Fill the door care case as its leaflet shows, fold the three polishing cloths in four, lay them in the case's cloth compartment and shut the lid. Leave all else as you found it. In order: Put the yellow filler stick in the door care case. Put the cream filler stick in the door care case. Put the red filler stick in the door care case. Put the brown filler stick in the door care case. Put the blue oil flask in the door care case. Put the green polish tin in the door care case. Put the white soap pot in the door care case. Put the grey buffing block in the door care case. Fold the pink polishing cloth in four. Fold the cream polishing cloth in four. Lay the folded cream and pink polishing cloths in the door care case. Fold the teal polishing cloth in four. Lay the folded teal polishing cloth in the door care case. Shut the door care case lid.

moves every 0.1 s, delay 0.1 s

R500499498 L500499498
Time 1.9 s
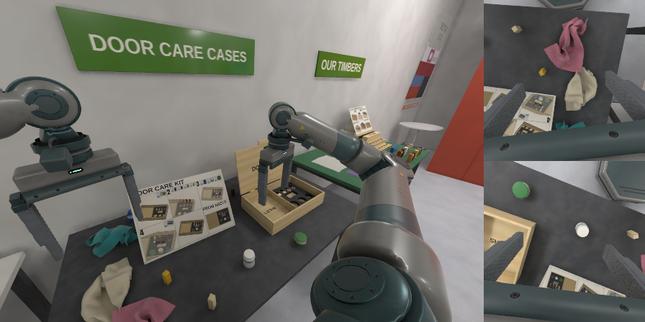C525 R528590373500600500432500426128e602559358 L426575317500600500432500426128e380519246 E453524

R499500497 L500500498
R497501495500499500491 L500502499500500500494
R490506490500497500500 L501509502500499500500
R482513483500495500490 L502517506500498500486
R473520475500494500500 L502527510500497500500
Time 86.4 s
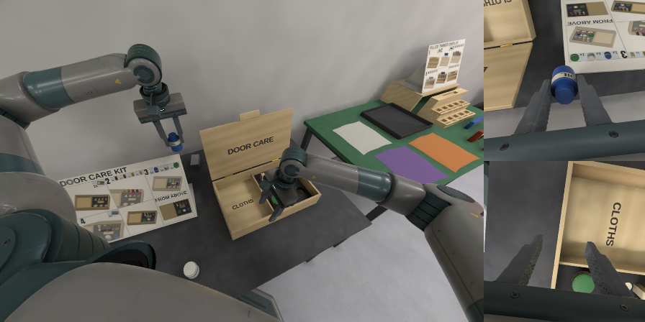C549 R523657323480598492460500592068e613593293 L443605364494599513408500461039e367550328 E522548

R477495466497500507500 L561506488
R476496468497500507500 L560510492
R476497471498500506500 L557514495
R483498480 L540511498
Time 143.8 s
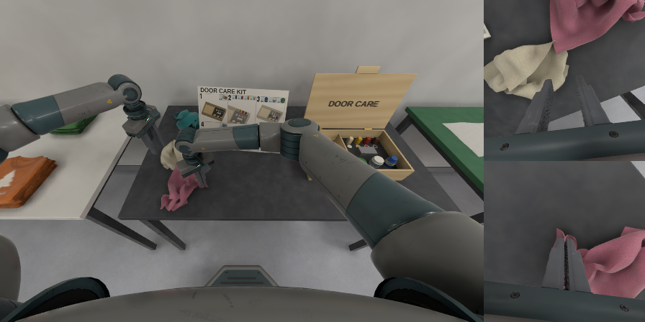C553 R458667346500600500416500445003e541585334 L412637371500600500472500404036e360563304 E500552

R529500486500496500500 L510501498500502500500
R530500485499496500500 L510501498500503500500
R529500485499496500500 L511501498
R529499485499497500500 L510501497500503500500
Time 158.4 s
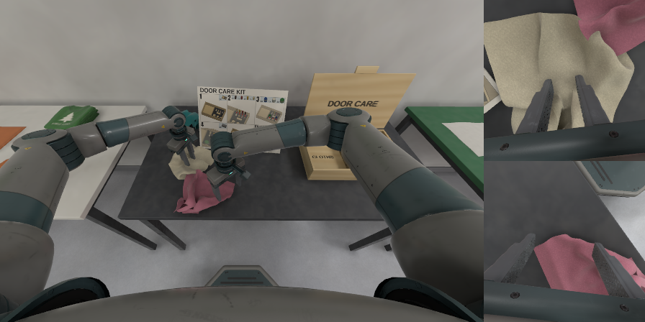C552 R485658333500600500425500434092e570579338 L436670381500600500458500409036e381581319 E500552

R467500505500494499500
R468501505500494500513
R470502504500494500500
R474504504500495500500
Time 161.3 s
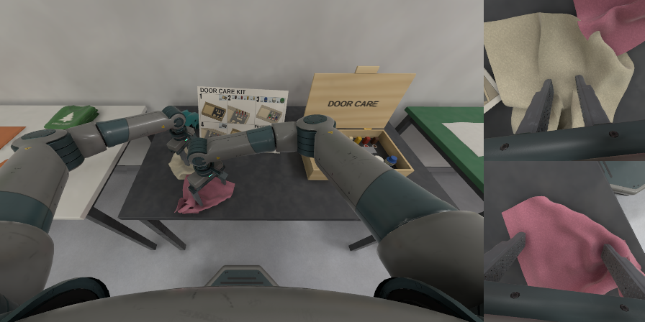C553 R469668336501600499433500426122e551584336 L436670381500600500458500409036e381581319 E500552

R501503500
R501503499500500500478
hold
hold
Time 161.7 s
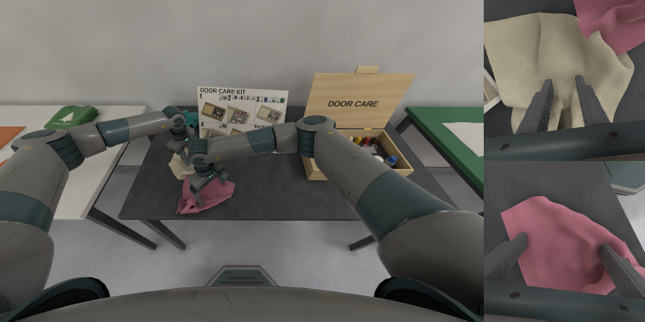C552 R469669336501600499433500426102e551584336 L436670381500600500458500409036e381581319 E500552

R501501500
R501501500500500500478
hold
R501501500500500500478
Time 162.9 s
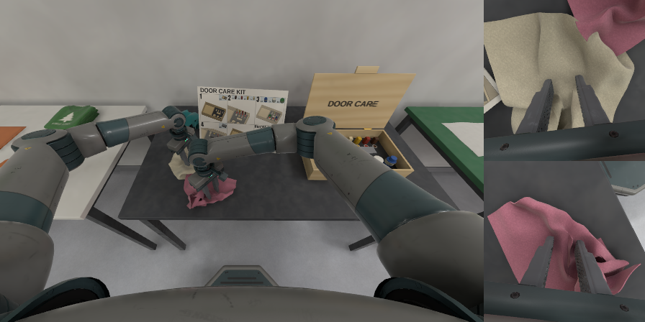C552 R468670336501600499433500426034e551585336 L436670381500600500458500409036e381581319 E500552

hold
hold
hold
hold
R501501500
hold
R501502500
hold
hold
hold
R501501500
hold
R501502500
hold
hold
hold
hold
R501501500
hold
R501502500
hold
hold
hold
hold
R501501500
hold
R501502500
hold
hold
hold
hold
R501501500
hold
R501502500
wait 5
R501501500
hold
R501502500
hold
hold
hold
R501501500500500499490
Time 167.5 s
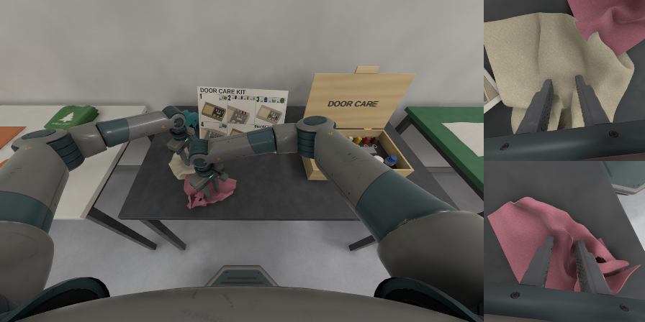C552 R468670336501600499433500426034e551585336 L436670381500600500458500409036e381581319 E500552

R501502500500500499490
R501502500500500499490
R501502500500500500490
R501502500500500500495
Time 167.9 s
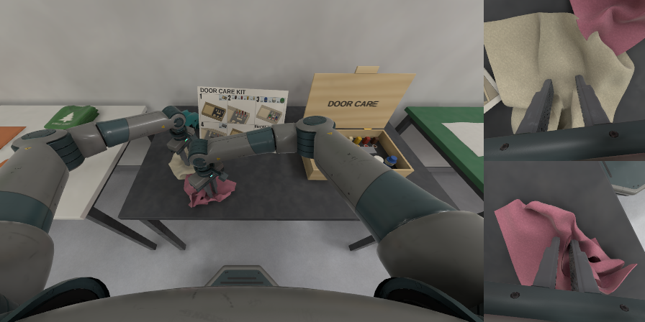C552 R468670336501600499433500426015e551585336 L436670381500600500458500409036e381581319 E500552

hold
R501501500501500500494
R501501500501500500494
R501502499
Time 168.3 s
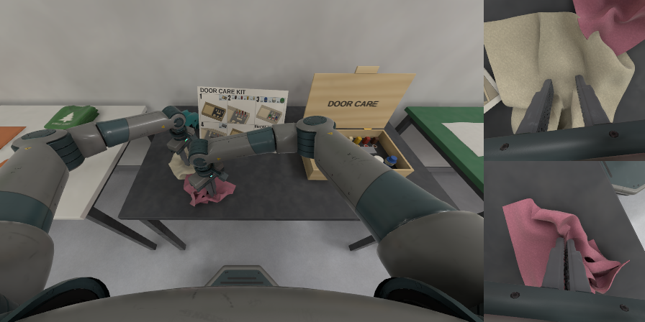C552 R468670336501600499433500426003e551585336 L436670381500600500458500409036e381581319 E500552

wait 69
R501500500
hold
hold
hold
hold
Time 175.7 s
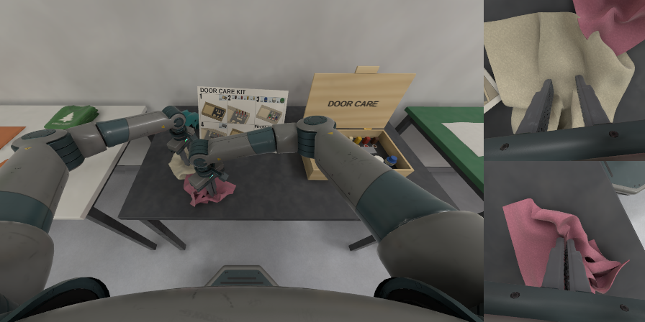C552 R469670336501600500433500426003e551585336 L436670381500600500458500409036e381581319 E500552

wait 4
R500500500500500500510
hold
hold
hold
R501500499500500500493
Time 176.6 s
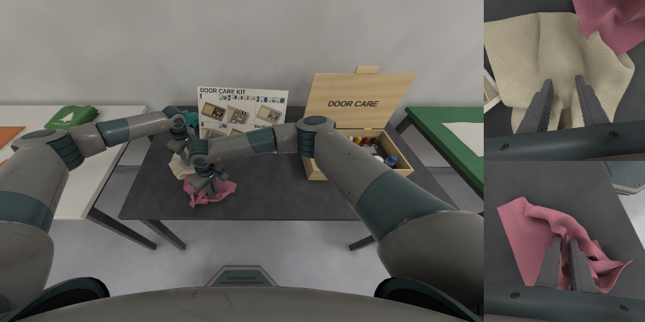C552 R469670336501600500433500426013e551584336 L436670381500600500458500409036e381581319 E500552

R501500499500500500493
hold
hold
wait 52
R501499500500500500527
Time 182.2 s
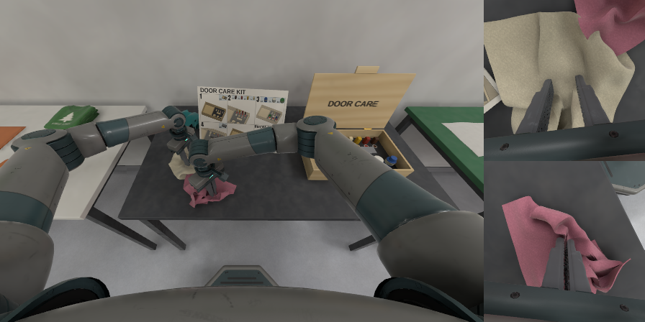C552 R469670336501600500433500426003e551585336 L436670381500600500458500409036e381581319 E500552

hold
hold
R500500500
hold
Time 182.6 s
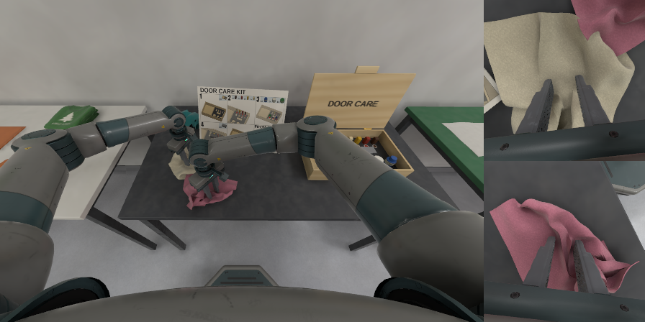C553 R469669336501600499433500426030e551584336 L436670381500600500458500409036e381581319 E500552

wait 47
R500497499
R500494499
R500486499
R502480500
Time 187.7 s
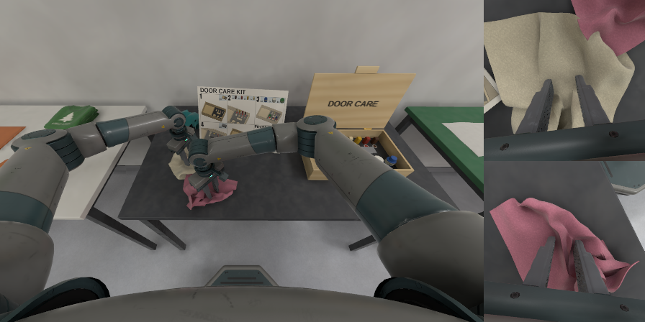C553 R469669336501600499433500426030e551584336 L436670381500600500458500409036e381581319 E500552

R506479503500497500500
R511483506500494500500
R518490510500489500500
R524495514500485500500
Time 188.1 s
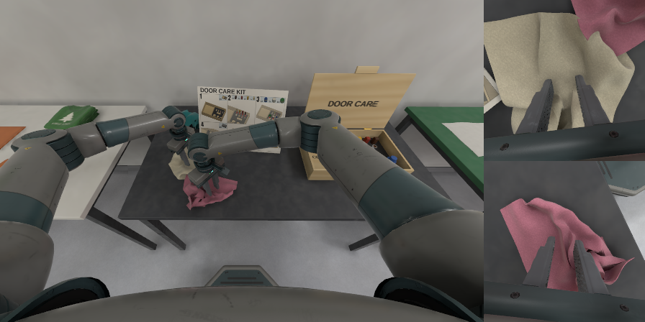C552 R470663337501600500435500424030e553580338 L436670381500600500458500409036e381581319 E500552

R528499517500483500500
R528501516500483500500
R523505513500487500500
R517509509500491500500
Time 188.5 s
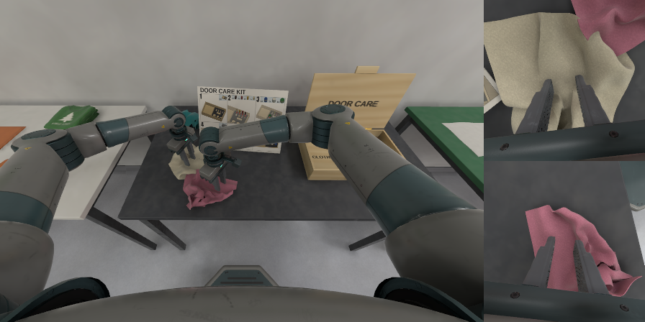C553 R478662342501600500450500413030e561577339 L436670381500600500458500409036e381581319 E500552

R509514504500495500500
R505517502
R502515500500499500500
R500512500
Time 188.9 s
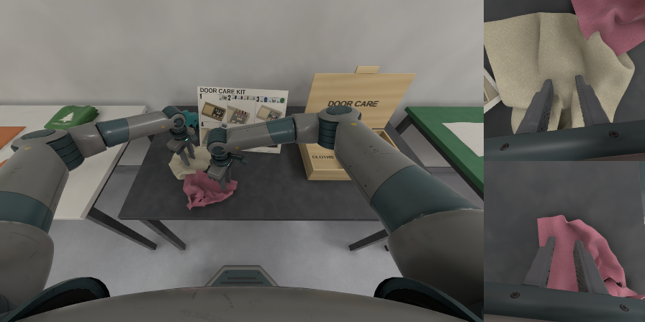C553 R483666344501600500457500410030e564578338 L436670381500600500458500409036e381581319 E500552

hold
hold
hold
hold
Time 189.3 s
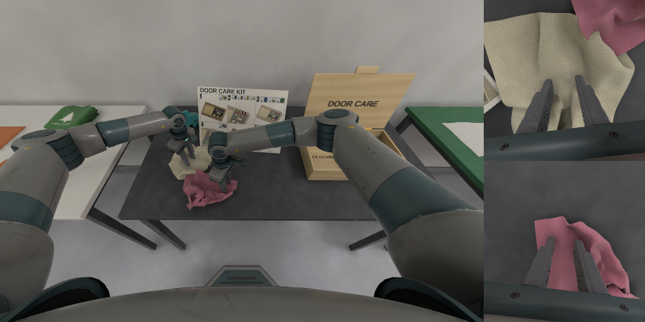C553 R483669344500600500458500409030e564580338 L436670381500600500458500409036e381581319 E500552

R501501500
R501502500
R501504500
R500505500
R500505500
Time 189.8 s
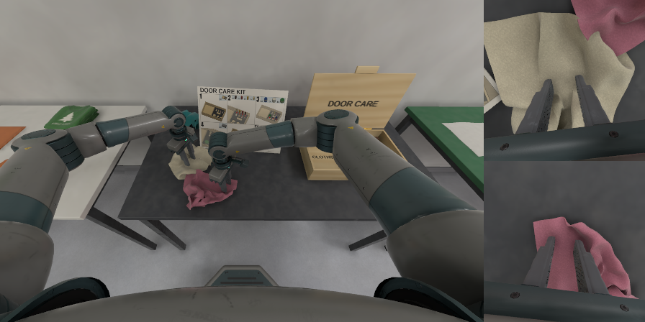C553 R483670344500600500458500409030e564581338 L436670381500600500458500409036e381581319 E500552

R500505500
R501500499
hold
hold
R500500500
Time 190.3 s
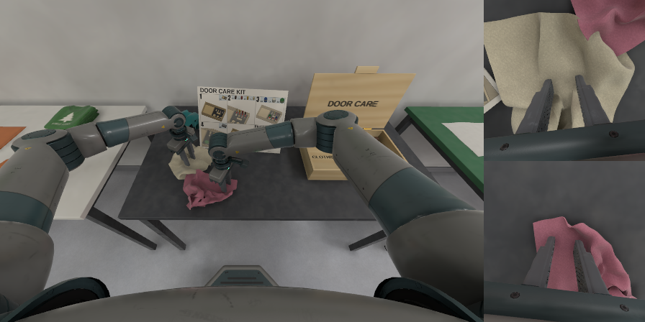C552 R483670344500600500458500409030e564581338 L436670381500600500458500409036e381581319 E500552

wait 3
R501501499
R501502499
hold
R500502499500500500490
hold
hold
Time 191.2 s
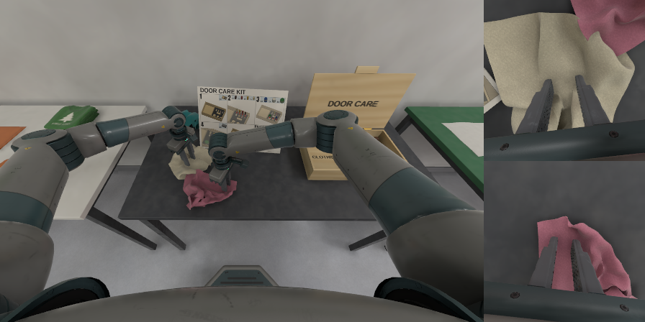C552 R483670344500600500458500409021e564581338 L436670381500600500458500409036e381581319 E500552

R501503500
R501503500500500500490
R501502500
hold
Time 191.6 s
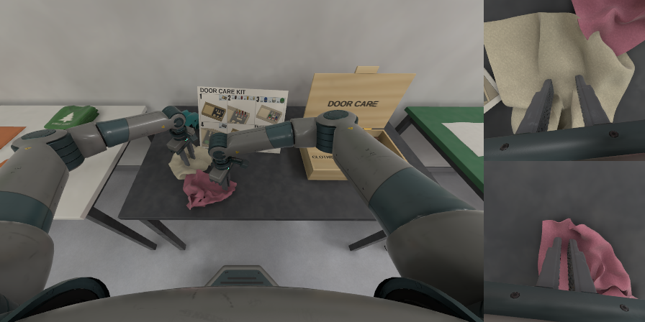C552 R483670345500600500458500409011e564581338 L436670381500600500458500409036e381581319 E500552

L499508498
R501502499500500500495
R501502499500500500495
R501503499500500500495
hold
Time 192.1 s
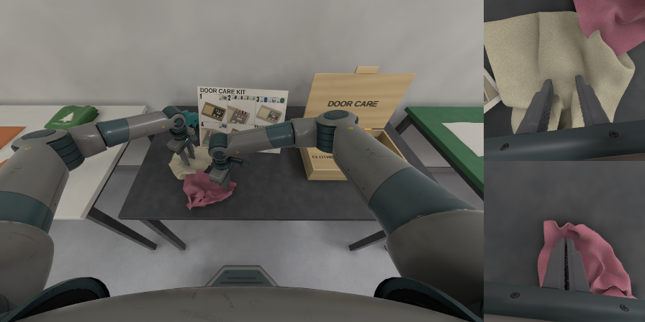C552 R483670345500600500458500409000e564581338 L436670381500600500458500409036e381582319 E500552

hold
R501502500
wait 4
L499509498
L499511498
L499513498
hold
L499514498
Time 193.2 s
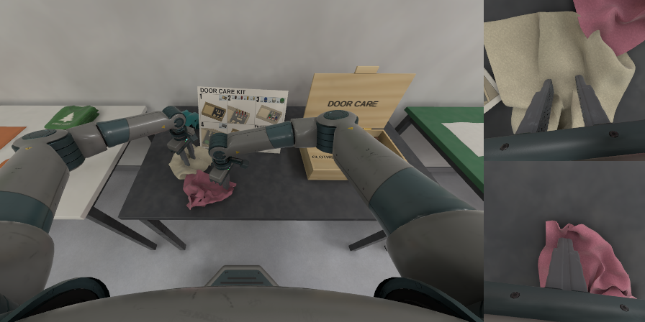C552 R483670345500600500458500409000e564581338 L436670381500600501458500409036e381582319 E500552

R500503500
hold
L499515498
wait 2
R501504500
R501507500
R501509500
R501511500
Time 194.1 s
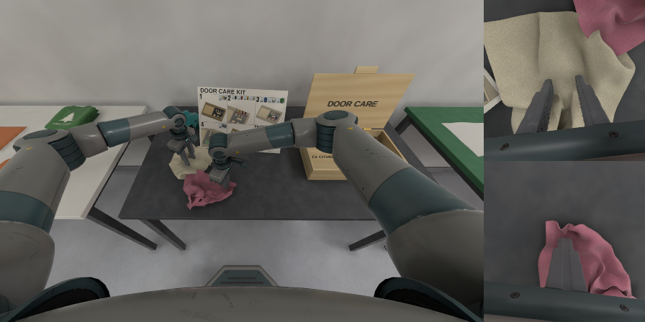C552 R482670345500600501458501409000e564581338 L436670382500600501458500409036e382582320 E500552

R501513500
hold
hold
R501514500
R501514499
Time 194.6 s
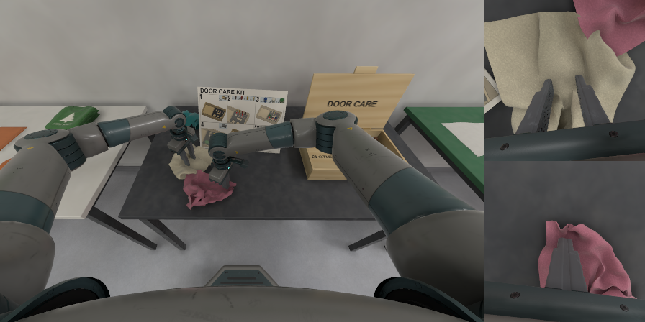C552 R482671346500600501458501409000e563581339 L436670382500600501458500409036e382582321 E500552

R503514499
R504513498
R505514497
R506514497
R508514496
R509514495
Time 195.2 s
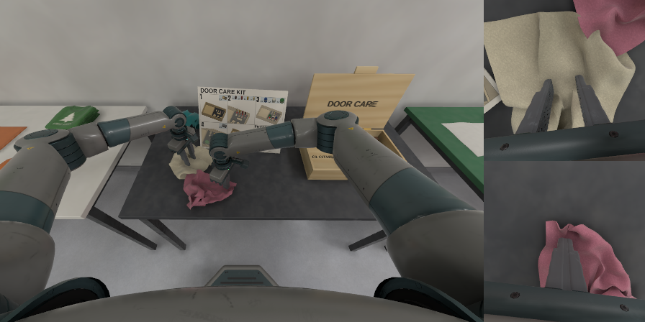C552 R483670346500600501458501409000e564581339 L436670382500600501458500409036e382582321 E500552

R509514495
R509514495
R509514496
R509515496
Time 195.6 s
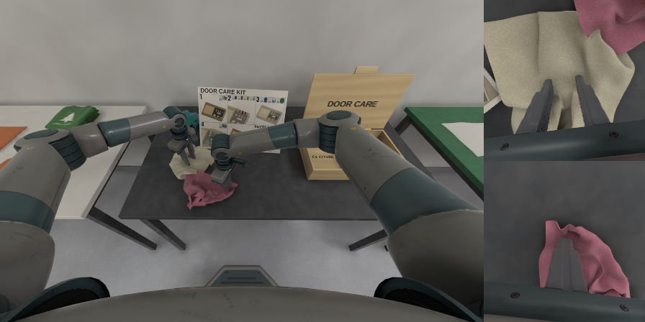C552 R484670345499600501458501409000e566581339 L436670382500600501458500409036e382582321 E500552

R509515496
R509514495
R509515495
R509515495
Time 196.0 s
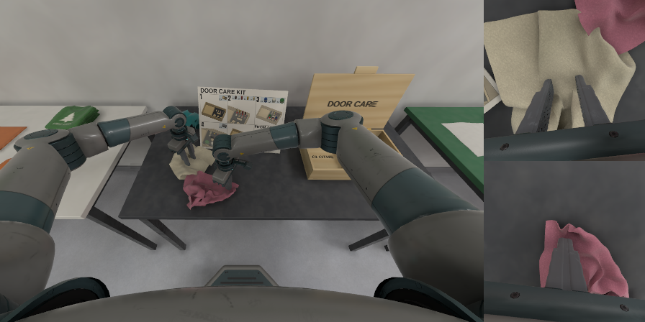C552 R485670344499600501458501409000e567581339 L436670382500600501458500409036e382582321 E500552

R509515495
R510515495
R510514495
R510515495
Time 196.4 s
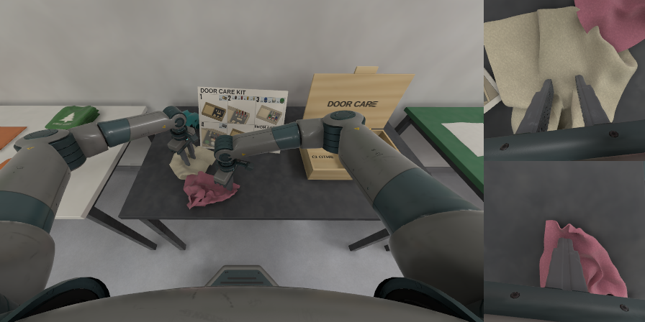C552 R487670344499600501458501409000e569581338 L436670382500600501458500409036e382582321 E500552

R509515496
R509515496
R510514495
R510515495
